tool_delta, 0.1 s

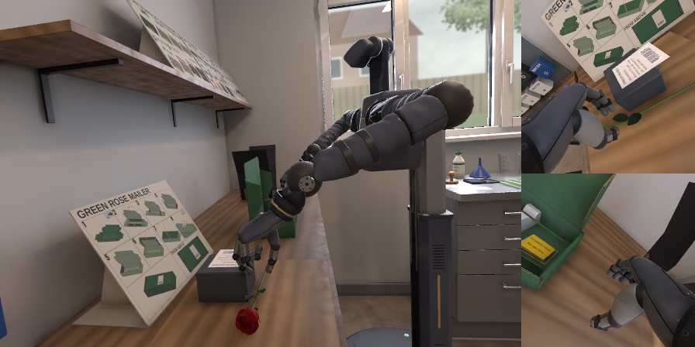R 145 290 1586, -8 100 1, -99 -8 14, 80, tips 15 -1 124, 21 94 125, 4 94 125, -12 94 122, -28 95 107. L -27 287 642, -3 100 2, 99 3 -14, 26, tips 15 -26 124, 23 -67 125, 7 -67 125, -10 -40 66, -21 -39 60. Base. Camera 393, -1 13 99, 100 8 0

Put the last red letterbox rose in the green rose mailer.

R500500500500500500501t500501500i500500500m500500500r500500500l500500500 L462497514500498500501t500500500i500500500m500500500r500500500l500500499 B500500500
